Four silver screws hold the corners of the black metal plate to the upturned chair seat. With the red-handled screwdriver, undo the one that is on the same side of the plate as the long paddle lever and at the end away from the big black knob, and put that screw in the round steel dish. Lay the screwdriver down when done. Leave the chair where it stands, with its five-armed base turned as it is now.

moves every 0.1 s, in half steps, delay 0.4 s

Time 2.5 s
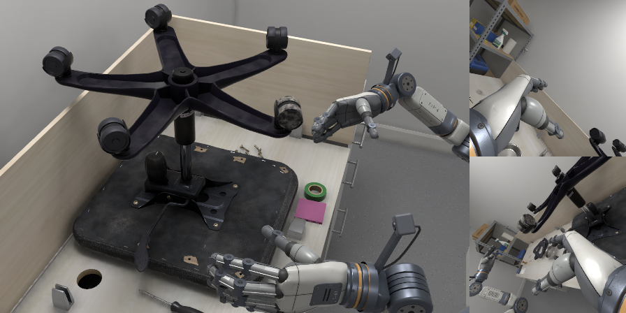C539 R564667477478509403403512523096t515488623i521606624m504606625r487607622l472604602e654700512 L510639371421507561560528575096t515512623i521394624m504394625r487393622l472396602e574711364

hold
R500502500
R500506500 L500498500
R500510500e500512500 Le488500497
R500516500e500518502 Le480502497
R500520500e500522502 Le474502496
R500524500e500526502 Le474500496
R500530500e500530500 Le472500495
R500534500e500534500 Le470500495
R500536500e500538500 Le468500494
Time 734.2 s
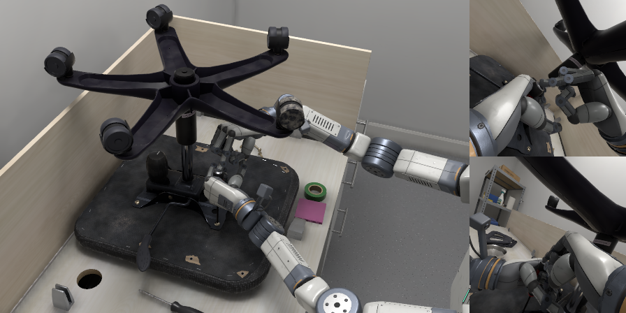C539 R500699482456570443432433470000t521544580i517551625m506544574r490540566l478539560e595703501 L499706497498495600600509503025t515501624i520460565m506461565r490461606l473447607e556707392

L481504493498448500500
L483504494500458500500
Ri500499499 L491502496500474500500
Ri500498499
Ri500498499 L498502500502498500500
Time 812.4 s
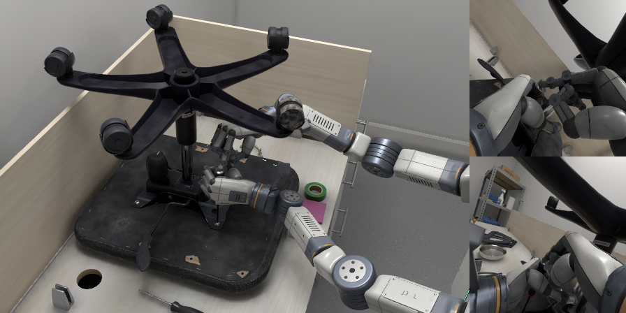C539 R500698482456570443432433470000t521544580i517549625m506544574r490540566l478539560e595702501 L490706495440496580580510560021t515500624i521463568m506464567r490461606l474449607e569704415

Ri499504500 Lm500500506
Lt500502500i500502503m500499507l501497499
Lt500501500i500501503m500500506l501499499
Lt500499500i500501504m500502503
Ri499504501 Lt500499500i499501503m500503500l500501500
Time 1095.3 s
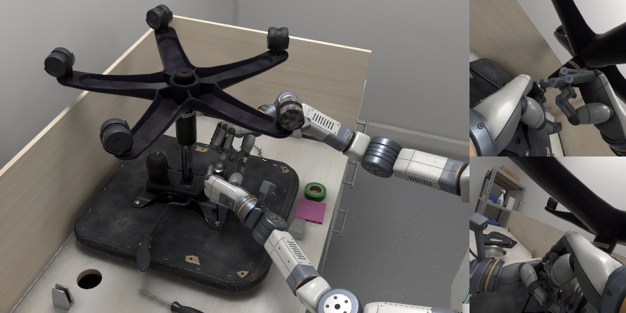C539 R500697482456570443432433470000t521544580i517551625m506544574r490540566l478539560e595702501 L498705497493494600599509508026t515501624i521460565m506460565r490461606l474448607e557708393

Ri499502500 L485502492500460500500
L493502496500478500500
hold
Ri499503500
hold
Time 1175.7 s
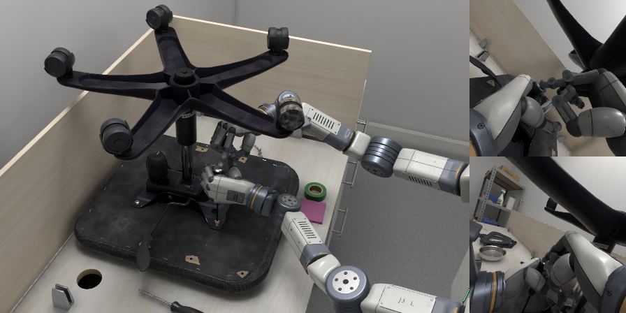C539 R500697482456570443432433470000t521544580i517550625m506544574r490540566l478539560e595702501 L491705496452495588587509548024t515499625i520459565m506460567r490461606l474448607e563706406

Ri499504500 Lt500503500i500500499m500501500
Lt500503500i500502503m500500506
Ri499504501 Lt500501500m500499507
Ri499505501 Lt500499500i500501504m500499508
Lt500498500i500501504m500499506
Ri499505501 Lt500503499i500502503m500502503
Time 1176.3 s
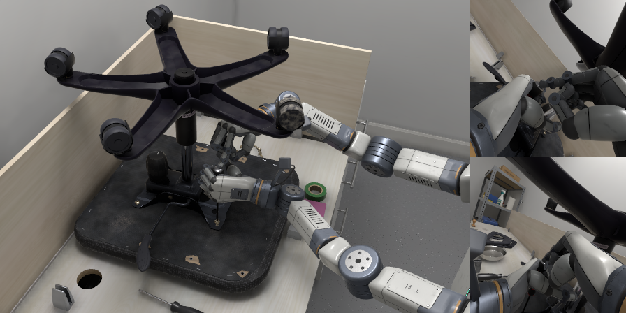C539 R500697482456570443432433470000t521544580i517549625m506544574r490540566l478539560e595702501 L489704494439495579578509561025t515500625i520460566m506460567r490461606l474448607e569704415

Lt500502500i500502502m500503500
Ri499505501 Lt500499500i499503501m500503498
Li499504500m500502497
Ri499505501 Li498504500
Lt500502500
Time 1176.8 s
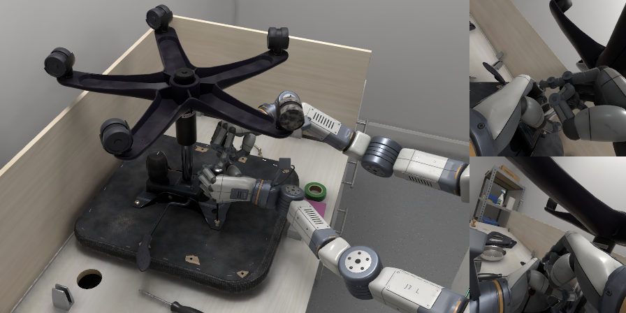C539 R500697482456570443432433470000t521544580i517550625m506544574r490540566l478539560e595702501 L489704494439495579578509561024t515500624i520462571m506460577r490461606l474448607e569704415

Lt500502500
Lt500499500i501498500
L500500502500502500500t500498500i502496501
L505500503500518500500i503495502
Ri499505501 L513500507500536500500i502495502
L521500505500556502500t500501500i500499500e444510408
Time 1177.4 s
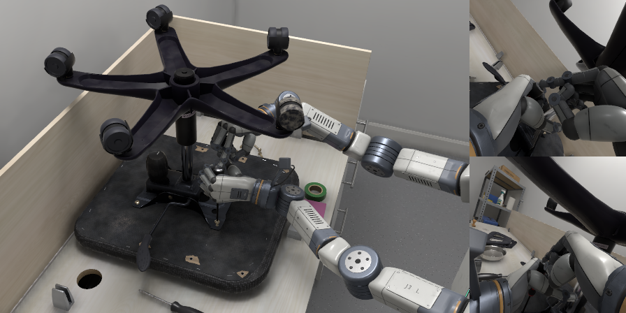C539 R500697482456570443432433470000t521544580i517550625m506544574r490540566l478539560e595702501 L489704494439495579579509561021t515501625i518467573m506463574r490461606l474448607e569704415

L527498507500570502500t500501500i499502499
L520500503500552500500i498504498
Ri499504500 Li497504498
L503502503t500499500i497504497
L500502500500500500500t500502500i498503497
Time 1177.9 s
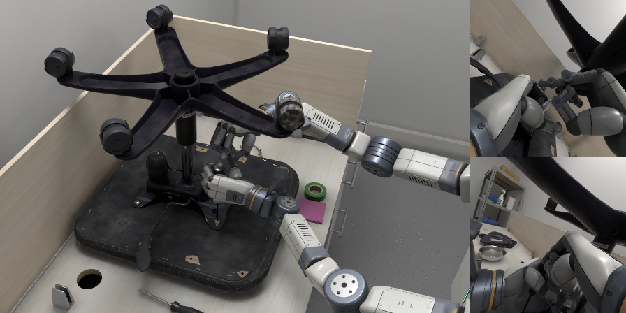C539 R500697482456570443432433470000t521544580i517551625m506544574r490540566l478539560e595702501 L494704496467495594594510534022t515500625i521462574m506463574r490461606l474448607e561707402

Lt500502500i500501498
Ri499504501 Lt500499500i502498499
L502500500500506500500t500498500i503496502
Ri499503500 L506500499500516500500i503495502
L510500500500524500500t500501500i503496502
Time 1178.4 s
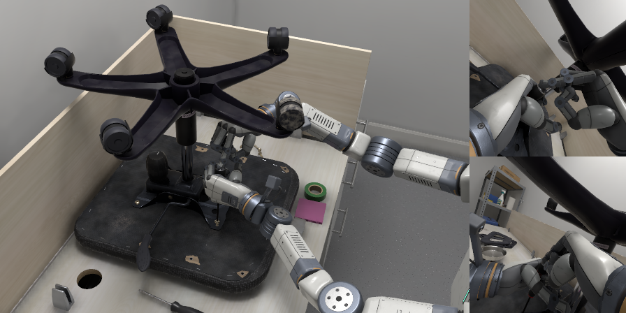C539 R500697482456570443432433470000t521544580i517550625m506544574r490540566l478539560e595702501 L497704497483495598598509518021t515502625i517467571m505463574r490461606l474448607e557707395

L510498500500526500500t500501500i501497502
L511500498500524500500t500500499i500500502e500512490
L505504497500516500500t500499500i497503501e501510494
Li497505498
Lt500501500i497505498
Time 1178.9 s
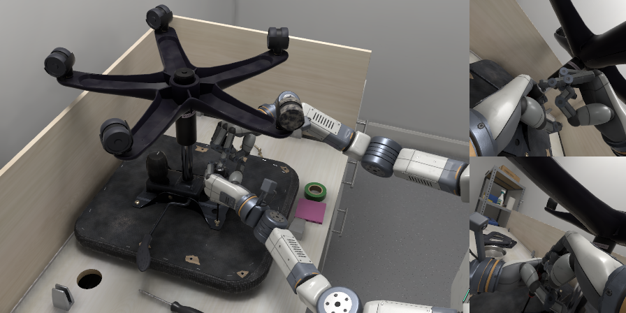C539 R500697482456570443432433470000t521544580i517551625m506544574r490540566l478539560e595702501 L499704497498494600600509502023t515501625i522461573m506463574r490461606l474448607e557708392

Li499503497
Lt500500499i501500495m500500495
Lt500499500i502499496m500500493
Lm500500492
L500500500m500500492
